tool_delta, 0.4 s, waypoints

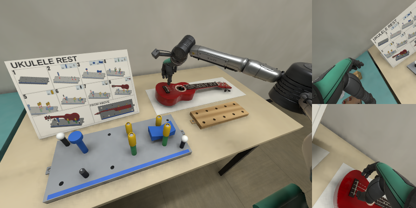R 73 347 563, 1 100 0, -23 0 97, 48, tips 14 15 124, 23 78 126, 6 78 126, -10 41 66, -21 39 59. L -526 149 139, 1 100 0, 34 0 -94, 96, tips 15 12 123, 21 -106 124, 4 -106 125, -13 -107 122, -28 -104 102. Base. Head -20 36. Camera 473, 3 68 73, 100 -5 0

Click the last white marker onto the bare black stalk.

R498500500500500500499t500500500i500500500m500500500r500500500l500500500 L502500499500499500500 B498443550 E503501
